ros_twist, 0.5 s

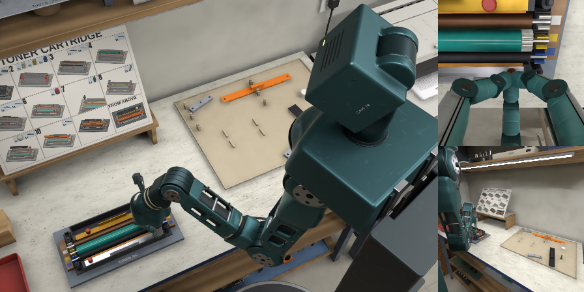R 388 174 72, 1 -1 -100, -72 -69 0, 0, tips 0 -6 152, 5 3 152, -5 3 152. Base. Camera -147 478 1252, 42 -42 -80, -68 -73 3

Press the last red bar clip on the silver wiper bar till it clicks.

twist: {linear: {x: -0.001, y: 0.000, z: -0.014}, angular: {x: 0.00, y: 0.00, z: 0.00}}
gripper: {position: 0.027}
thumb: {thumb_x: 0.000, thumb_y: -0.021, thumb_z: 0.021}
index: {index_x: 0.024, index_y: 0.015, index_z: 0.035}
middle: {middle_x: -0.024, middle_y: 0.013, middle_z: 0.035}
cmd_vel: {linear: {x: 0.000, y: 0.000}, angular: {z: 0.000}}
